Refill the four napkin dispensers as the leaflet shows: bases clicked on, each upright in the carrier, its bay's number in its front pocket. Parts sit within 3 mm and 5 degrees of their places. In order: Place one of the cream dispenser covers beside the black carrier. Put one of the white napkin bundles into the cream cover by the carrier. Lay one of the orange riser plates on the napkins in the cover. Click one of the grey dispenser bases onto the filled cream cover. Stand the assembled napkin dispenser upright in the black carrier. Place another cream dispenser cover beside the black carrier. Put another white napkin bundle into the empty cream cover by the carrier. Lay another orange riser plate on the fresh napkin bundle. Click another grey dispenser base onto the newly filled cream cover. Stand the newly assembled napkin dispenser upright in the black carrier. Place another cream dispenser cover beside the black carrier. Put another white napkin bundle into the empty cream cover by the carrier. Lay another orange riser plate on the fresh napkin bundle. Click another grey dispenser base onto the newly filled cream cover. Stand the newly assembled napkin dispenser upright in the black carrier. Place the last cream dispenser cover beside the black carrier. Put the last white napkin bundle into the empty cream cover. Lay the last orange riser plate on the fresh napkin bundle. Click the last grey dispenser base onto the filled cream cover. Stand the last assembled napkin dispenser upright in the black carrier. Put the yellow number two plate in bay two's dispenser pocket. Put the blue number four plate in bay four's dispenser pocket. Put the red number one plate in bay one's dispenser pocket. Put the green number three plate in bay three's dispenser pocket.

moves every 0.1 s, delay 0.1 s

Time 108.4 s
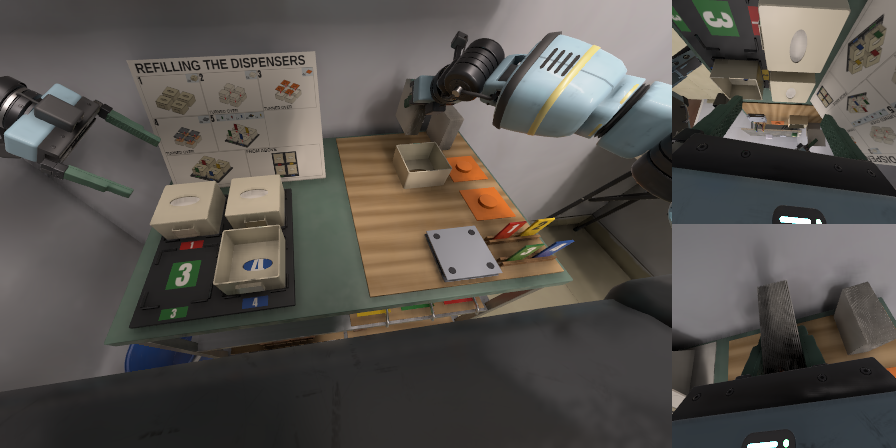C555 R555577402487563576599509509038e607538298 L416568331564577506503489599110e365532252 E492555

R451496454498500515500e506504496 L529496506498498498500
R450496454498499515500e503504498 L541494508498498498500
R451496455498499514500e499506501 L547495508498497498500
R452497455498500514500e496509503 L549495508497497498500
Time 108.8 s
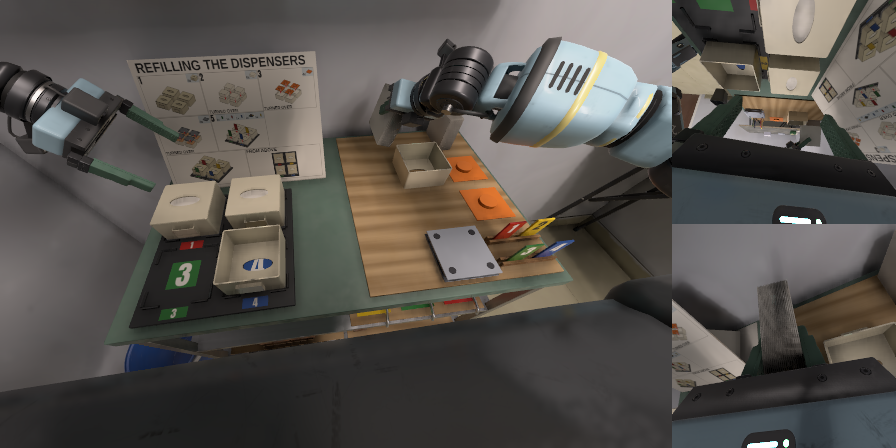C555 R534573384473561575595530509038e610539297 L428566333565576506501491600110e368531256 E492555

R451495455498500515500e492510505 L550493509497497497500
R451496454498500515500e488511507 L551493509498497497500
R452496455498500514500e484513509 L550494509498496497500
R452495455498499514500e480514510 L549493509498496497500
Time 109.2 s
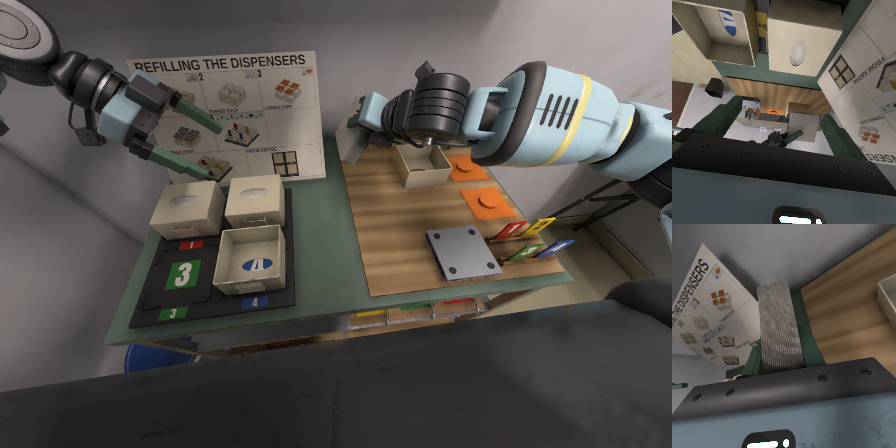C555 R513572365461555574586550508038e607543299 L450564336567574506496496600110e375528265 E492555

R454496456498499514500e475515511 L546494508498497498500
R458495460499500513500e473515511 L540495507498498498500
R468496470499500509500e477511509 L529496506498498498500
R478497480499500506500 L518497504
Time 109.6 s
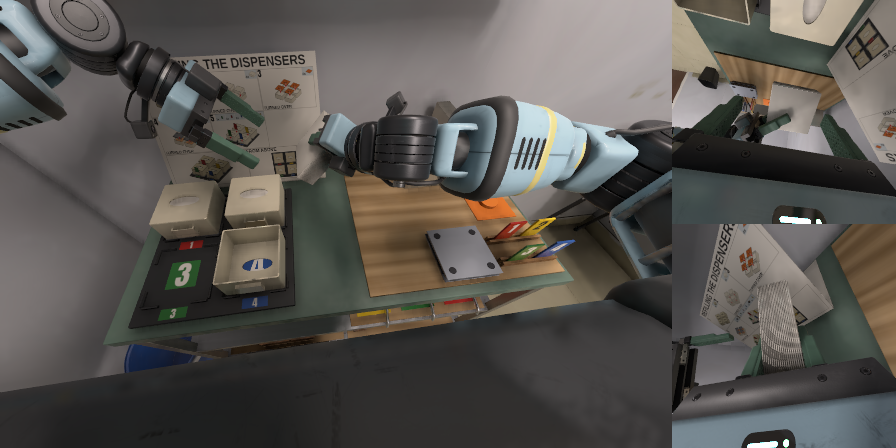C555 R493569347450548573574567507038e597549304 L469562339569572506491500600110e384526274 E492555

R490499491 L508499501
R497500497500500501500
L500500500
L500500500
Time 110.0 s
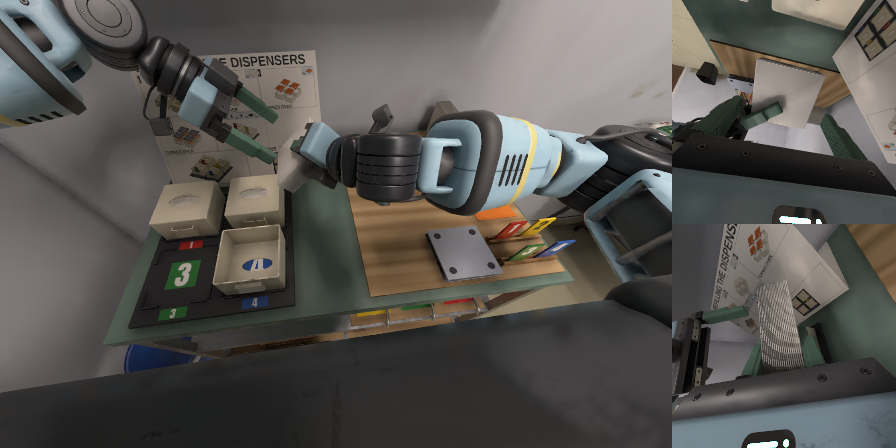C555 R487568341448545572570571507038e592551305 L474561340570571507490501600110e387525276 E492555

hold
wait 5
L500501500
hold
hold
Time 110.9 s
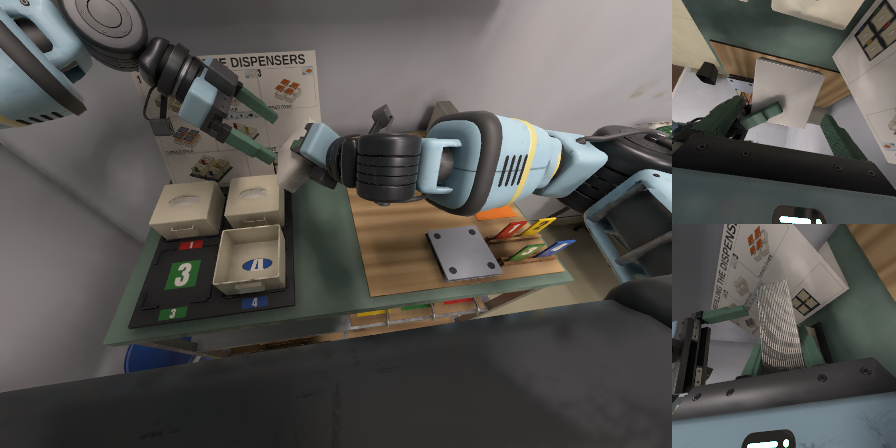C555 R487569341448545572570571507038e592551305 L474561340570571507490501600110e387525276 E492555

hold
L507508501
L515516502500499500500
L519520502
L517517502
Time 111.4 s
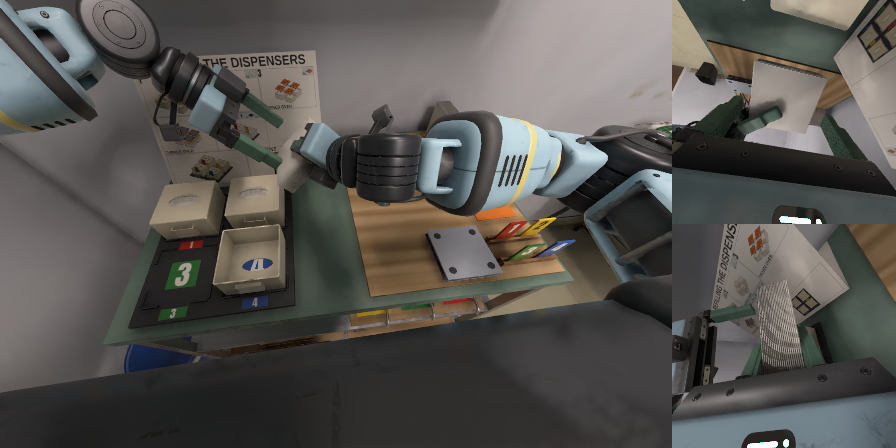C555 R487569341448545572570571507038e592551305 L477564340570571507490501599110e388526278 E492555

L512513502
L507507501
hold
L501501500
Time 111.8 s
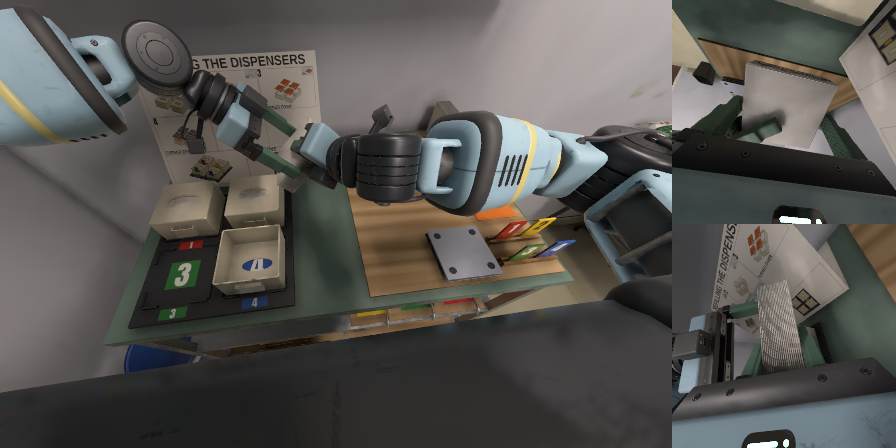C555 R487569341448545572570571507038e592551305 L483570341570571507489501599110e391529280 E492555

hold
L500500500500500500468
L500500500
hold
hold
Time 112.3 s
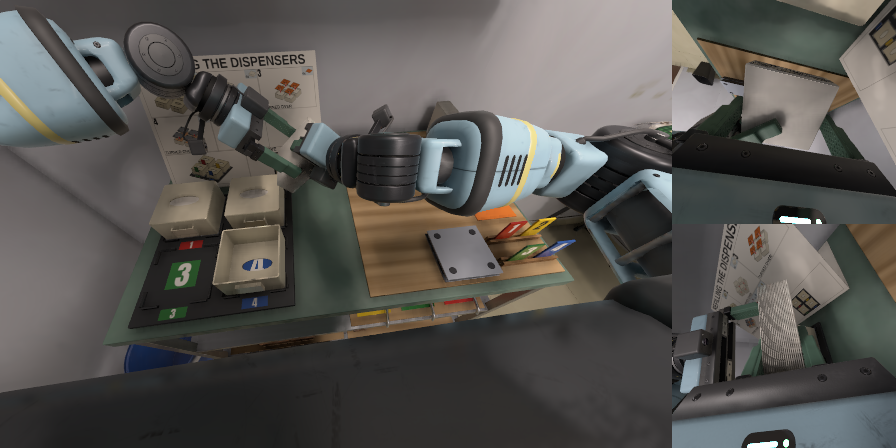C555 R487569341448545572570571507038e592551305 L483570340570571507489501599102e391529280 E492555

hold
hold
hold
hold
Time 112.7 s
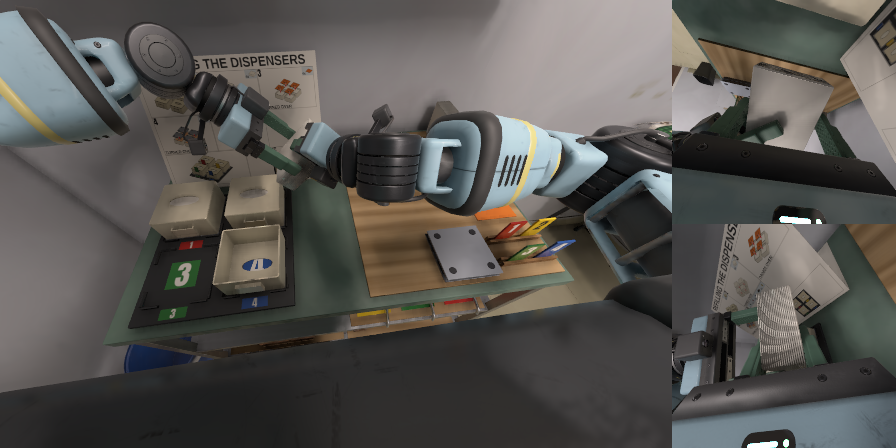C555 R487569342448545573570571507040e592551305 L483570340570571507490501599089e391529280 E492555

hold
R500500498500499500521
hold
hold
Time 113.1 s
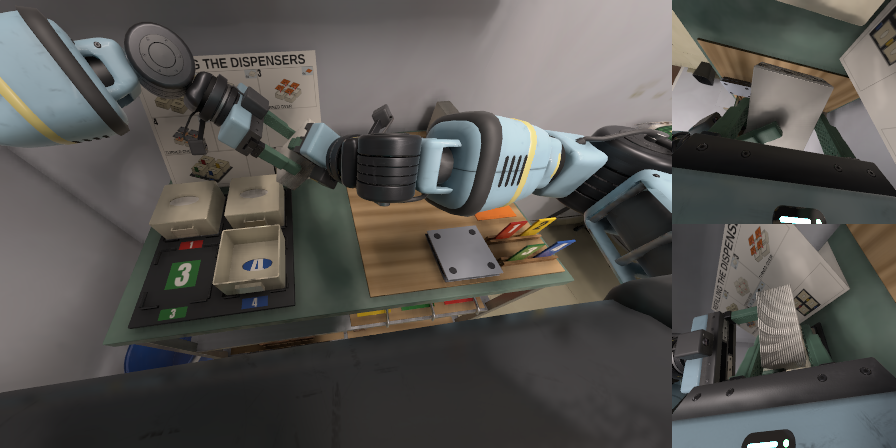C555 R487569341447545572570571507055e592551305 L483570341570571507489501599088e391529280 E492555

hold
R503498496
R509493488
R517486479
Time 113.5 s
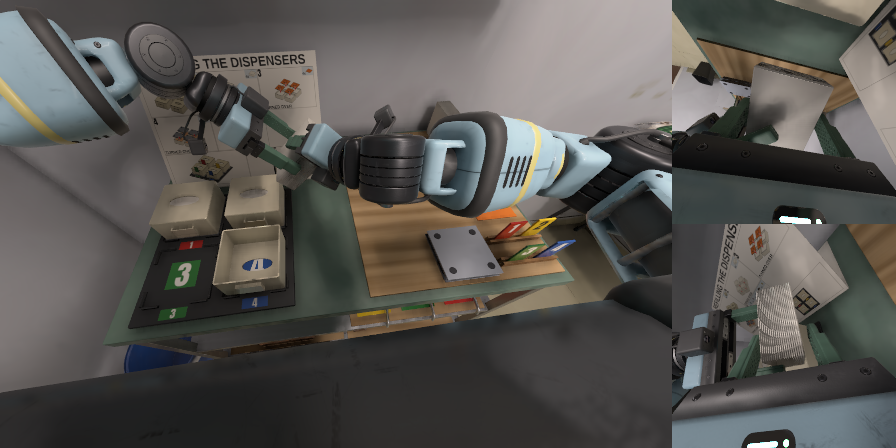C555 R488568340447545572570571507062e593551305 L483570341570571507489501599087e391529280 E492555

R525480470e521486493
R531483474499500498496e527483489 L499501497501503501500
R535493488497499495500e533486484 L496503492502508503500
R540504506495497492500e542489477 L492505485505515507500
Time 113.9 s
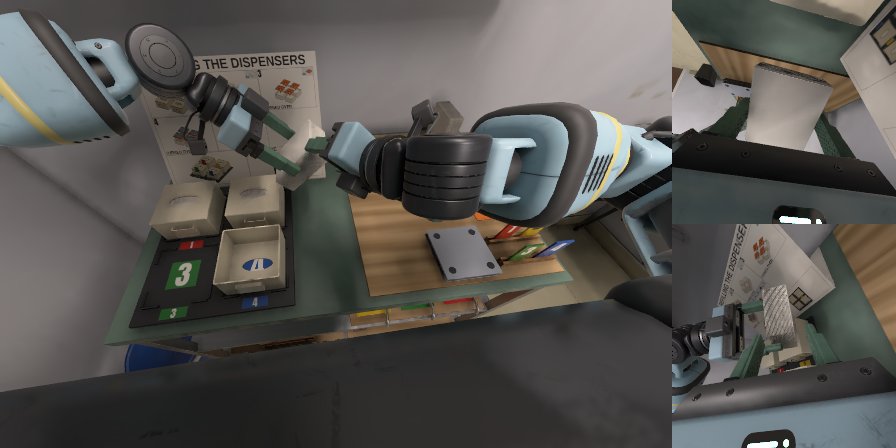C555 R499562330448547572572569507058e601547302 L482571340569572506493499600087e391529281 E492555

R547515521492496489500e544490472 L488509477508523511500
R553518530491496487500e543490469 L484509471511530514500e497493498
R554520531491496487500e535493471 L482511469511532515500e498491498
R554519531492496487500e526494475 L481510469512533516500e498490498
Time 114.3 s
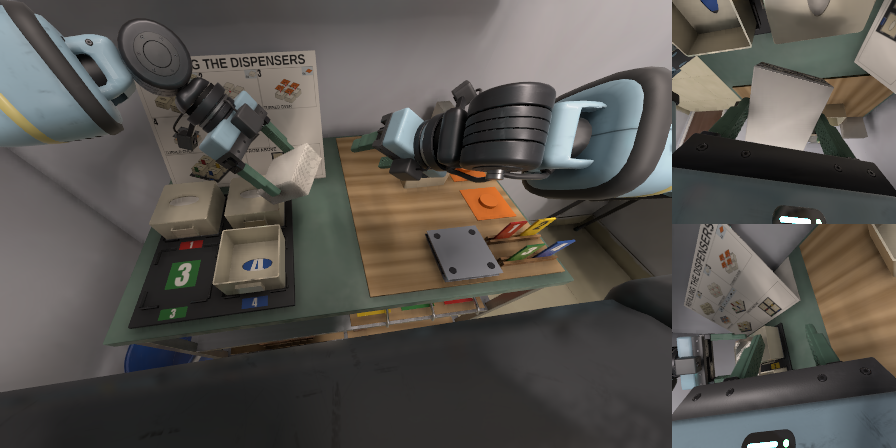C555 R520567338453562563582558504058e618542290 L477574330556583493529488595087e390528280 E492555

R556520531492496486500e521495479 L481512469512534516500e498490498
R555519530492495486500 L481510470512534516500
R555520530491495486500 L480511470511533516500
R555520530491496486500 L481509472511533515500
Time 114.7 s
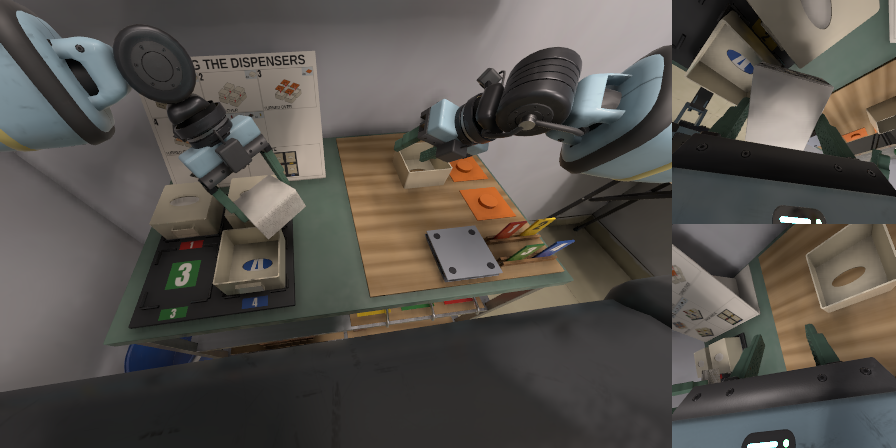C555 R544576351463578551591541503058e627540281 L468579317530595488574485565087e389524278 E492555

R556520531491496486500 L481510472511533515500
R554519530492495487500 L483509476510529514500e497488494
R554519530492495486500 L486507481509523511500
R556519531492496486500 L491508487506516508500
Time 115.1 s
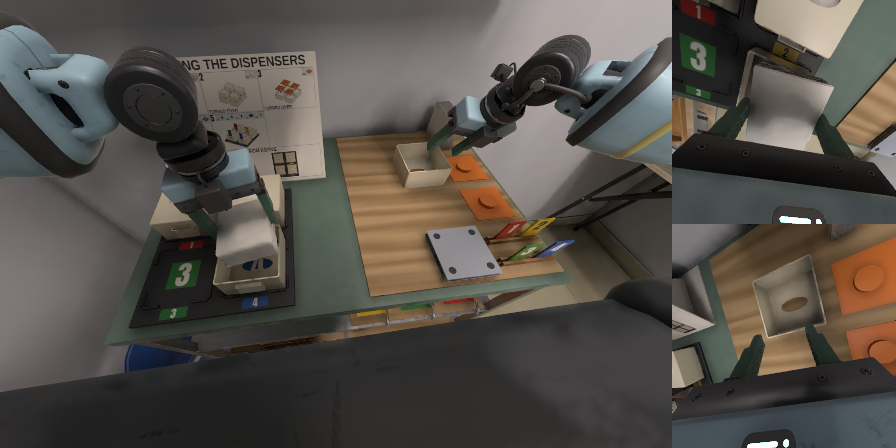C555 R568584363476590537597524505058e627541281 L460583306506600495597495524087e387520276 E492555

R556519531492496486500e484498517 L495511492503509505500
R553519529492496487500e481498519 L498510497501504502500
R544519525494497488500e480501518
R532520518496498491500
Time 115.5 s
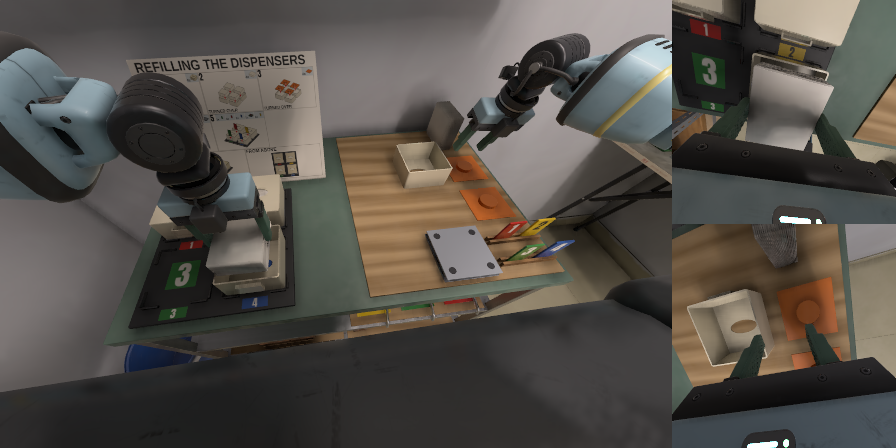C555 R591593375491597524599507509058e621541288 L458587303500600500599501511087e387520275 E492555

R517520509498498495500
R507517504
R501508502
hold
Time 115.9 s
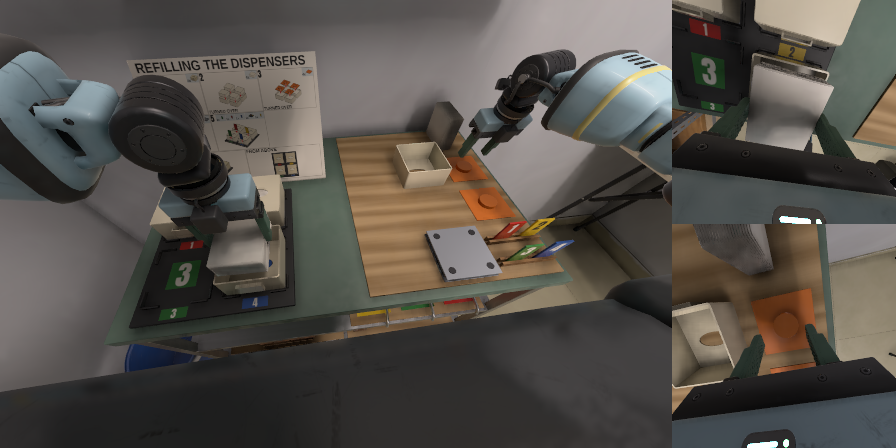C555 R598600378497598520599501512058e616543292 L458587303500600500599500512087e387520275 E492555

R500500500
hold
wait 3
R500511500500501499500 L500508500
R501521501 L500517500499499500500
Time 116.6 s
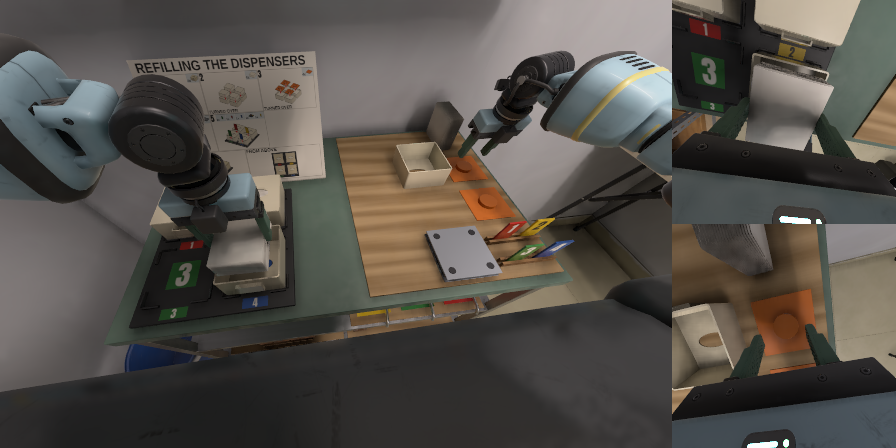C555 R598601379497598521599501511058e616544292 L458587303500600500599500512087e387520275 E492555

R501525502500501499500 L500524500
R501521502 L500526500500499500500
R500515500 L500522499500499500500
R500508500500500500472 L500515499
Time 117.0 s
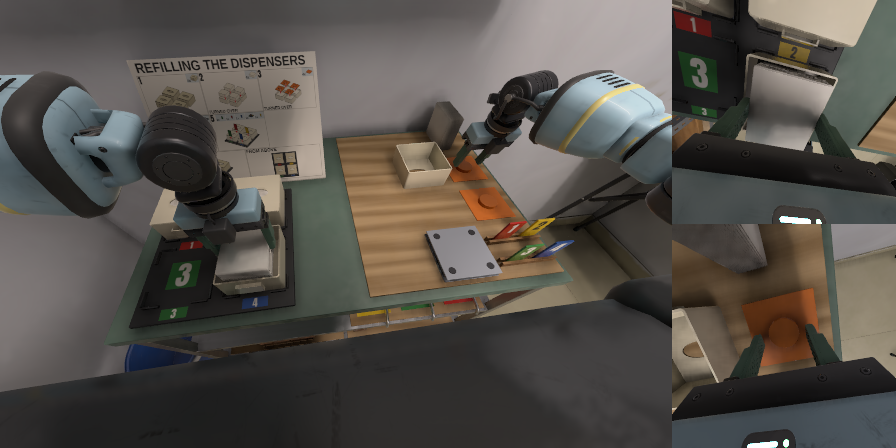C555 R598610379499598521600499510058e615547293 L458596303500600499599501513087e387525277 E492555

R500504500 L500509500
R500500500 L500506500500500500510
R500488500 L500503500500500500504
R499474499 L500499500500500500490
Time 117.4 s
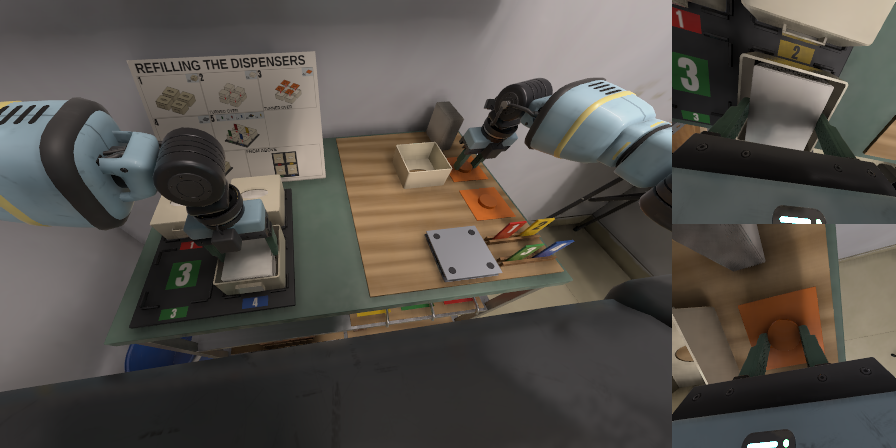C555 R598612379499598521599499510042e615548293 L458601303500600499599501513093e388528278 E492555

R495459497500498500500 L500490500500500500490
R488452493500496500500 L499478501500500500497e498486496
R474459485500492500500 L496464503500499498500
R460473477500487500500 L491455506500497496490
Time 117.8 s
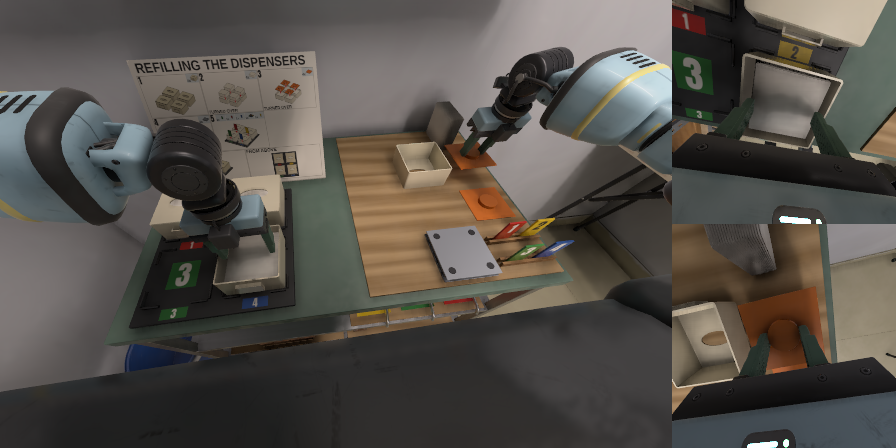C555 R596597378498598521599499513041e617542292 L458597303500600499599500513080e387525277 E492555

R449488472499484500500 L480458512499495491500
R443496469499482500500e501496499 L469465519499492485500
R440501467499481500500e498497502 L459476524498489481500e466511464
R440501466499480501500e494499505 L454483528498488479500e470515465
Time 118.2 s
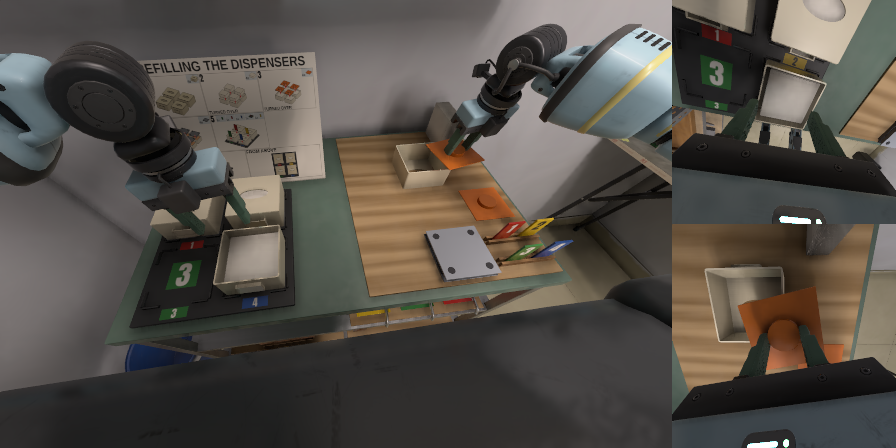C555 R575589367494598520594499534041e618539290 L450579308513599498597487521070e378522267 E492555

R441501466499480501500e489500509 L453486530499488478500e475518471
R440502466499480500500e484500512 L453488530499487478500e481518477
R440502466499481500500e479500515 L455489529498488479500e487515485
R440500467500481501500e478499515 L458488527499489481500
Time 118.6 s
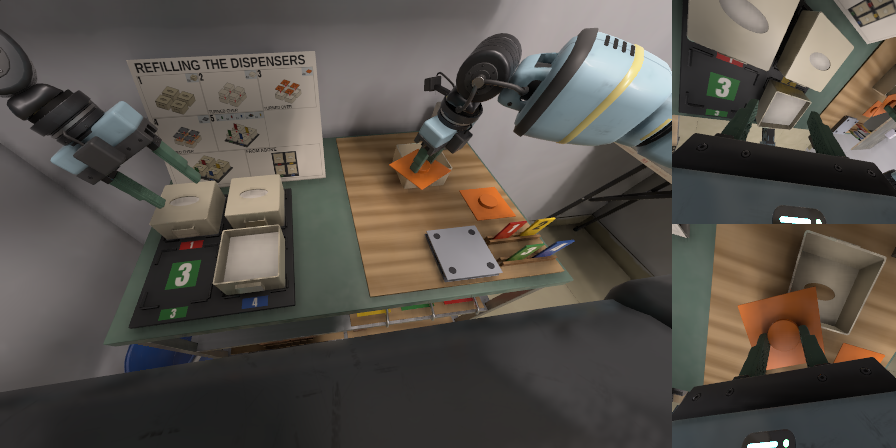C555 R550589353489598517580499560041e614538294 L431572321545590500583459539070e367529254 E492555

R441501467500481501500 L468491520499491486500
R442501467500481500500 L480494513499494491500
R441501466499480500500 L491497507
R441501466499480500500
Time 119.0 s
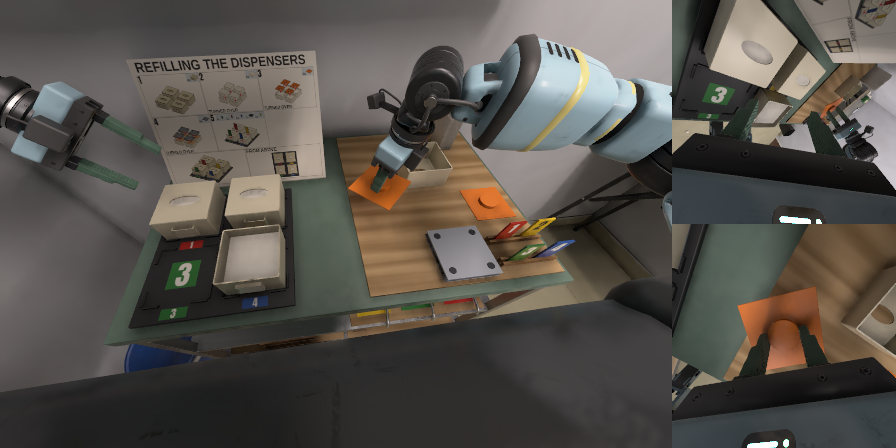C555 R524590339484598513560499580041e603538301 L417568330563577505566443550070e365533252 E492555

R442501466500481500500e458498515
R441500465500481501500e452498514
R442500466500481501500e451498511
R442501466500481500500
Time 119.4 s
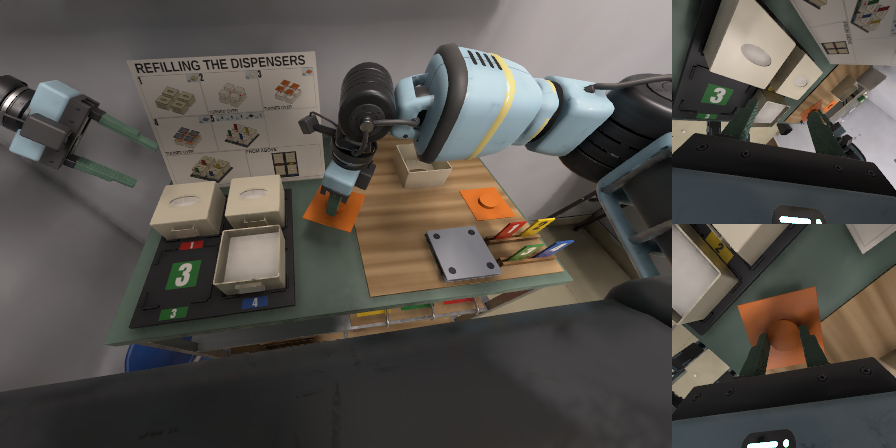C555 R498590325481598508534499594041e584538308 L416568331563577506565443550070e365533252 E492555

R441499467500481500500 L500499500
R443501467499481500500
R448501469500482501500
R455502474500485501500
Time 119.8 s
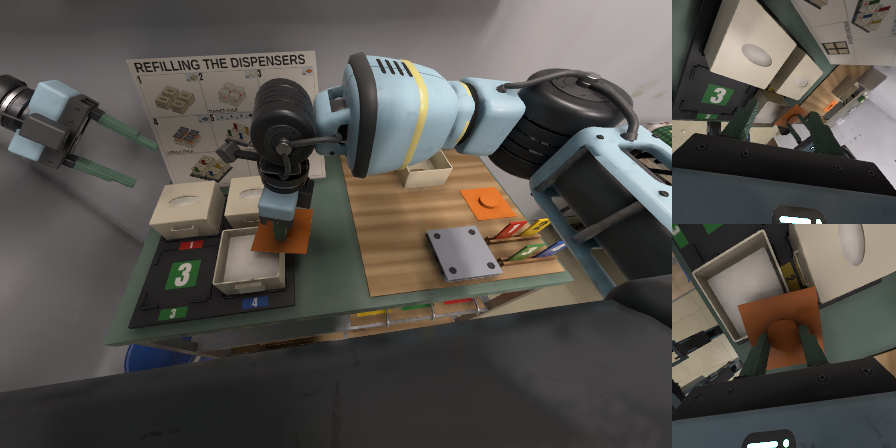C555 R473590311481598501506500600041e560538311 L416568330563577505565443550070e365533252 E492555

R471506483500491501500
R486510491500495500500
R496508498
R499503500
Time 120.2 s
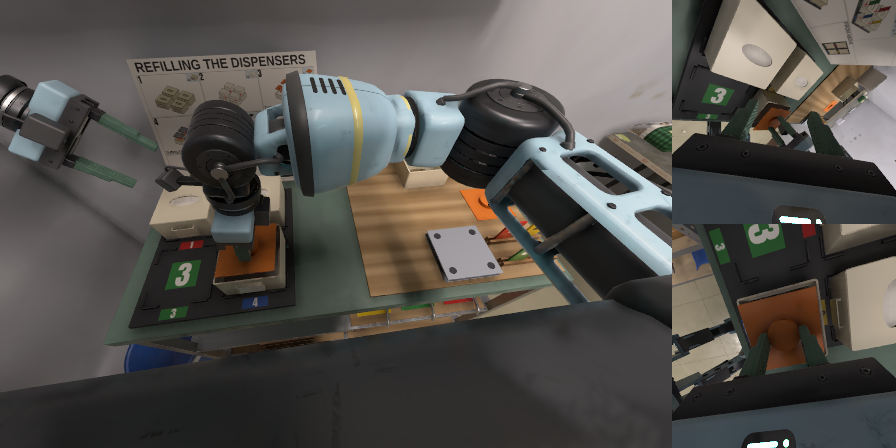C555 R459593303480598498490500600041e547540309 L416568330563577505565443550070e365533252 E492555

hold
hold
hold
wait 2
R500507501499500501500
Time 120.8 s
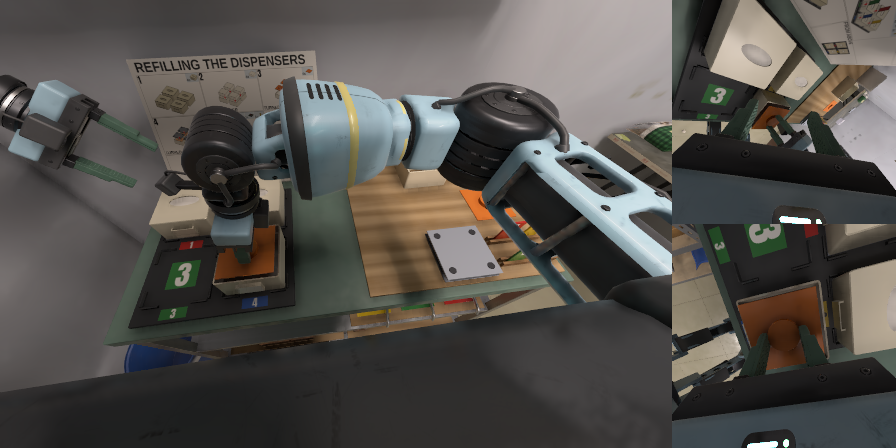C555 R458593303480598498490500599041e546540309 L416568330563577505565443550070e365533252 E492555

R500515502499500502500
R500515502
R500509501500500501514
R500504500
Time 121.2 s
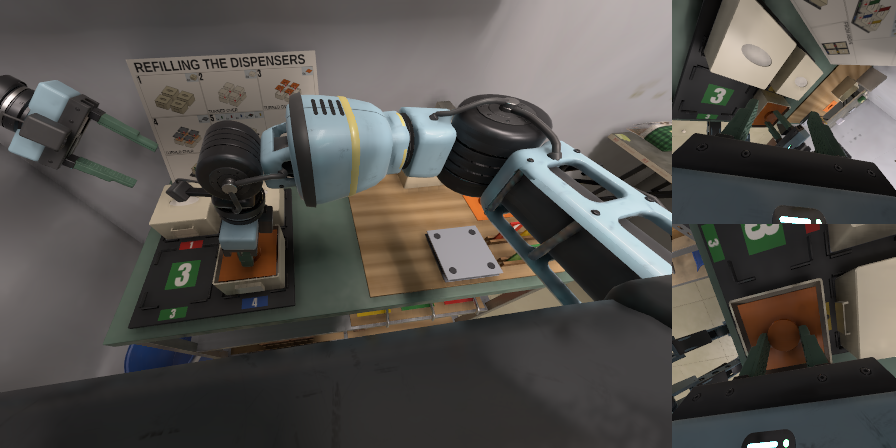C555 R458598304478598497490501599043e547544309 L416568330563577505565443550070e365533252 E492555

hold
hold
R500499500 L502500500500500500460
R502490500500499500500 L511502498501501500460
R507479500501497500464 L523505495502502501460
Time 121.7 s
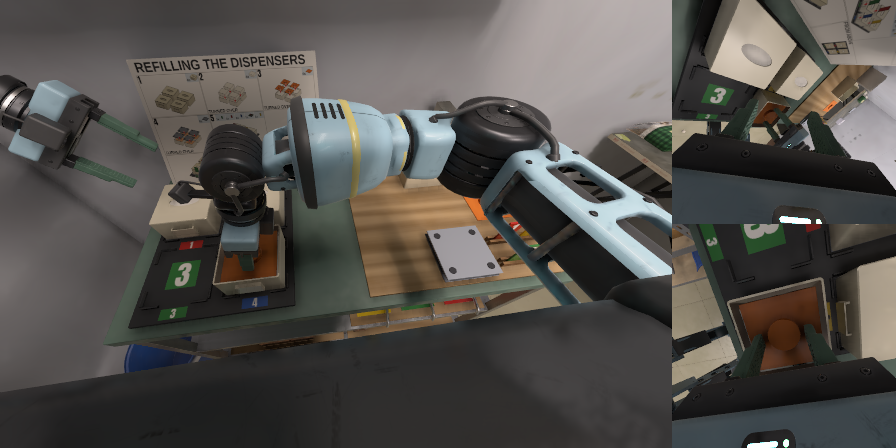C555 R458599304478598497490501599055e547544309 L416568330563577505565443550067e365533252 E492555

R520477501503491501500 L540508490502504503465
R535482501504485502500 L554510487502505505500e505494508
R551490503506479502500 L561511486503505505500
R562496504507473502500 L563511486503505505500
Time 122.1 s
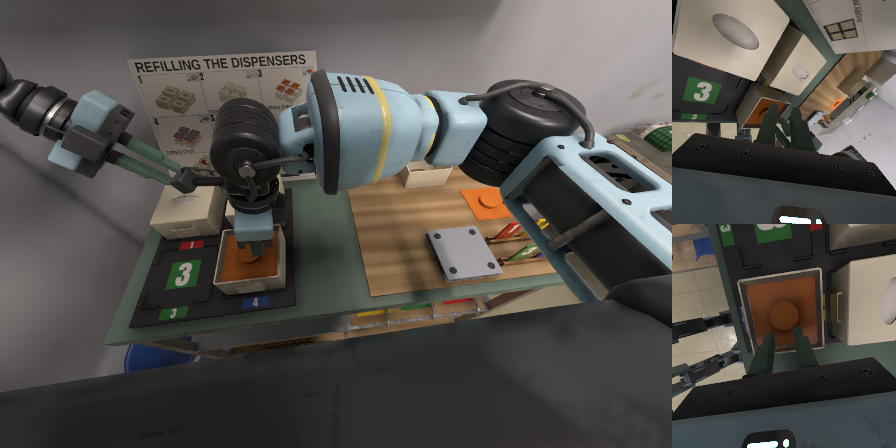C555 R467591304477597498478496597020e556540311 L432572327560580504570444545018e366533254 E492555

R566500503508471503500e571501495 L562512486503506505500
R566500503508471503500e572501488 L561511486503506505500e520491529
R567500503508471503500e572503481 L562511485503506505500e527489530
R568500502508470502500e572504473 L563511486503506505500e531489533
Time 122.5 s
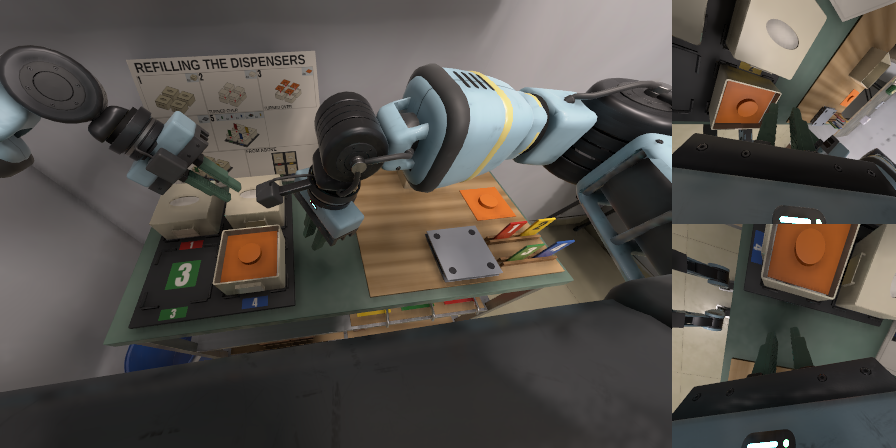C555 R494589305473596500442484579019e585540308 L458577320554584504578448536018e373530264 E492555

R567500502508470502500e569504466 L562512486503506505500e535490535
R567499503508471503500e568503457 L562511486503506504500e542488535
R566501502507471503500 L561512485503505505500
R566500502508471502500 L562511486503505505500
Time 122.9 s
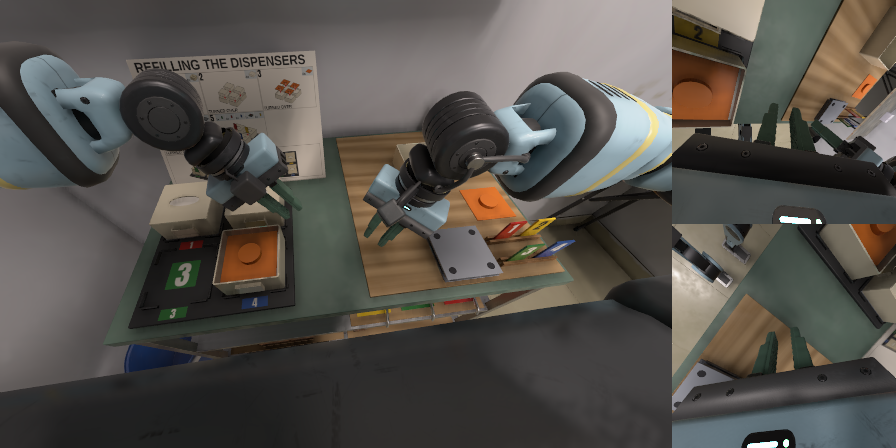C555 R522589305469595500415473545019e615542293 L485582313548588503584453527018e389525278 E492555

R564500502508472502500 L561512486503506505500
R560500503507474502500 L560511486503506504500e559492523
R545500502506480502500 L558511487503505504500e561493518
R530500501504486501500 L555510488503505504500e560495513
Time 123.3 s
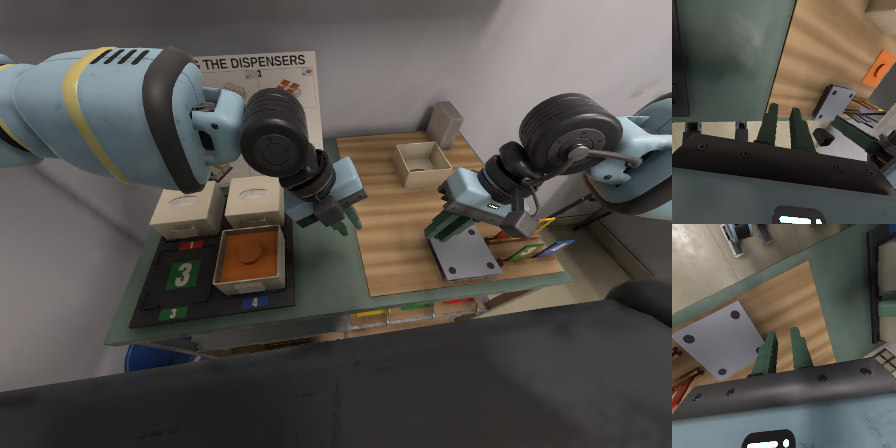C555 R550589306466594498406466504019e635543270 L511587307542591503589458518018e413522290 E492555

R514500501502493500500 L541508490502504503500
R504500501 L526505494502502502500
L512502498501501501500
hold
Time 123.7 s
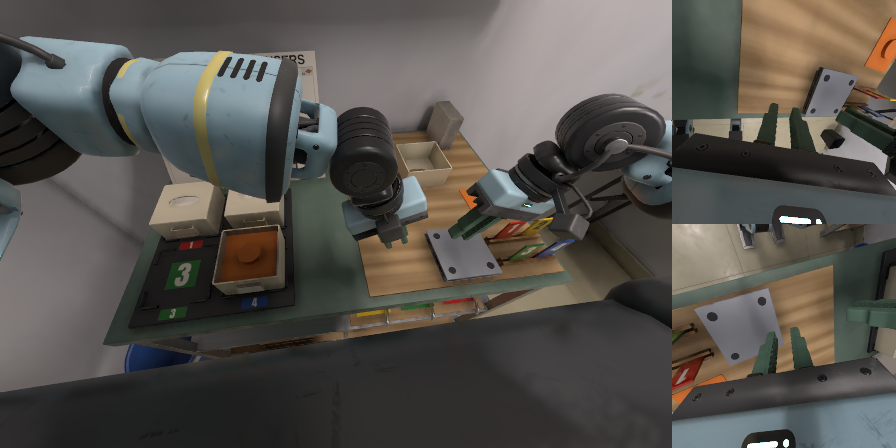C555 R558589306466594497407465491019e639542262 L529590302537593504592463511018e434521293 E492555

R500500500
hold
B500499500
B500495500
B500489499
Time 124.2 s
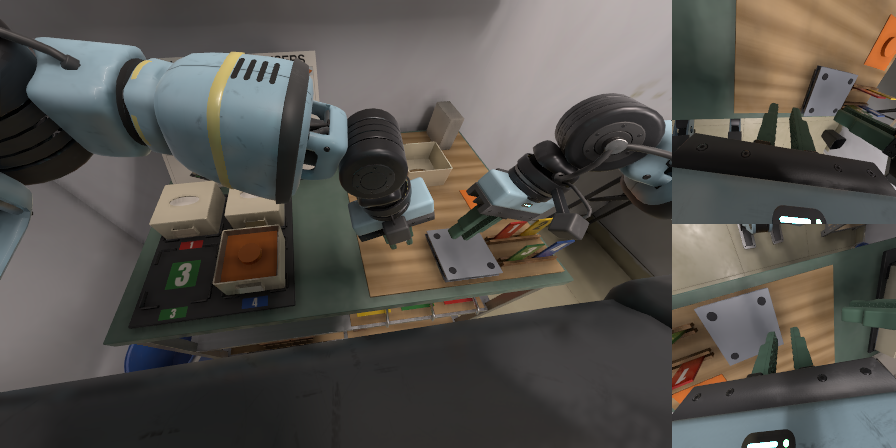C555 R558589306466594497407466491019e639542263 L530590302537593504592463510018e435521294 E492555

B500481499
B501474499
B501470499
B501468498
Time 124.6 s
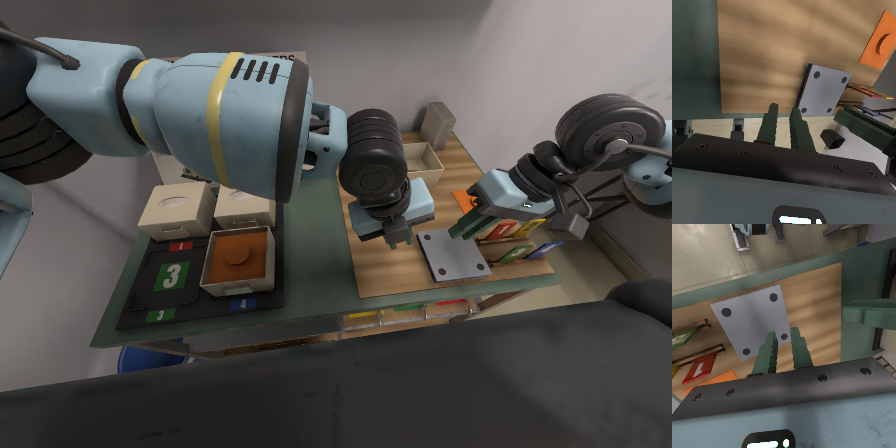C555 R558589306466594497406466491019e640542263 L530590302537593504592463510018e435521294 E492555

B500469498
B500473498
B500479499
B501487500
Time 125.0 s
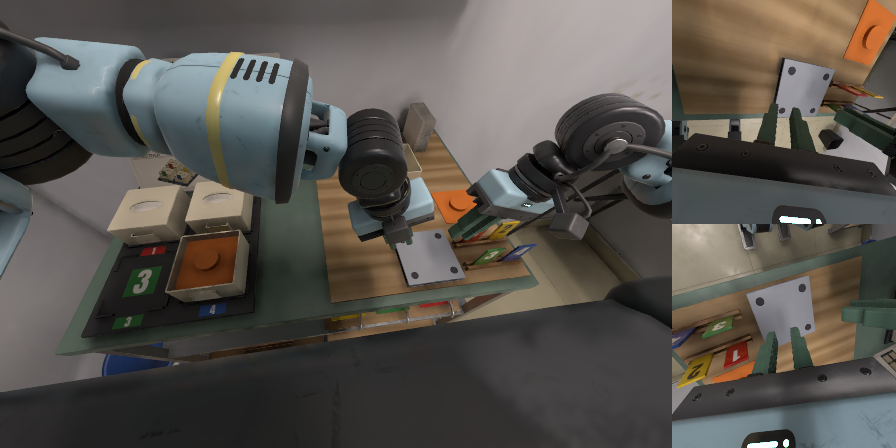C555 R558589306466594497407466491019e639542263 L530590302537593504592463511018e435521293 E492555

hold
hold
hold
hold
